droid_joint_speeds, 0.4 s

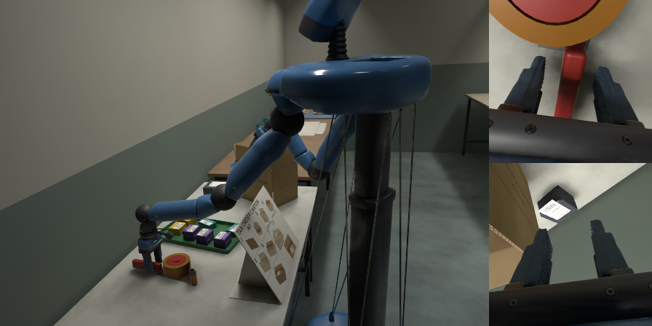R joints -11 21 126 3 -110 14, 572 -108 354, 59 17 -79, -4 98 18, 45. L joints 38 35 50 0 -85 -12, 509 556 40, -1 0 -100, -44 90 0, 55. Torso joints 702. Base. Camera -705 1139 850, 70 -64 -30, -69 -72 -7

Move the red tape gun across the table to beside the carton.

[0.00, 0.00, 0.00, 0.00, 0.00, 0.00, 0.52, 0.01, 0.05, -0.26, 0.02, 0.21, 0.01, 0.42, 0.000, 0.000, 0.000, 0.000]
